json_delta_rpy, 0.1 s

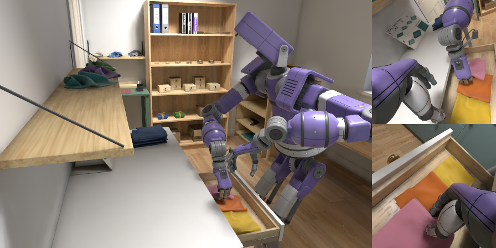R 352 85 738, 5 -33 -94, -13 93 -33, 21, tips 15 29 124, 21 64 126, 4 65 125, -13 64 122. L 355 270 962, 0 0 -100, -65 76 0, 55, tips 15 -12 125, 21 -82 125, 4 -82 125, -13 -82 122. Base. Camera 806 1067 1460, -25 -91 -33, -96 26 2

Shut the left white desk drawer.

{"right": {"position": {"x": -0.3, "y": 2.5, "z": 1.6}, "rotation": {"roll": 1.1, "pitch": -0.3, "yaw": -0.2}, "grip": 0.22}}
